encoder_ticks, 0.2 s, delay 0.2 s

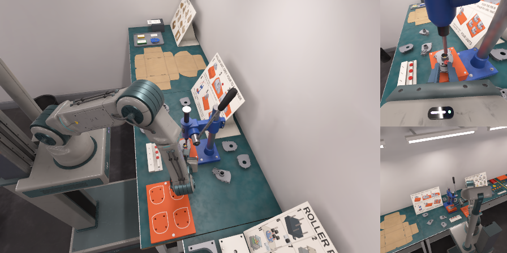R joints 24 56 -9 109 70 74 14, 498 -43 99, 19 87 -46, 97 -22 -2, 18. Torso joints 599. Camera 397 -526 888, 16 62 -77, 98 -22 2
2317,2688,1948,3294,2845,2890,2206,18,599

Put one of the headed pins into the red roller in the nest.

2371,2690,1893,3357,2705,2930,2116,15,598
